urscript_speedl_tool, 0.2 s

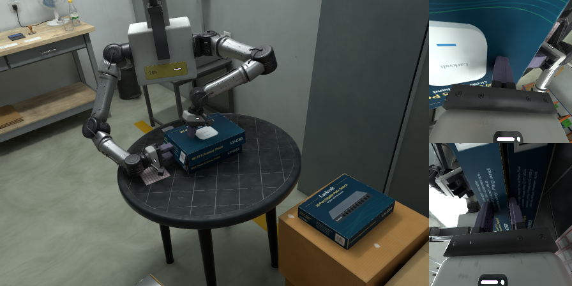R -282 914 1388, 86 -4 51, 3 100 2, 32. L -185 861 1423, -30 94 -18, -81 -35 -48, 0. Base. Camera 1724, -5 54 84, 100 9 0

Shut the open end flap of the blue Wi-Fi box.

speedl(in_tool([-0.002, 0.001, 0.006, 0.00, 0.00, 0.00]), a=5) # right
rq_move(169) # right
speedl(in_tool([0.000, 0.000, 0.000, 0.00, 0.00, 0.00]), a=5) # left
rq_move(252) # left
set_base([0.000, 0.000, 0.00])
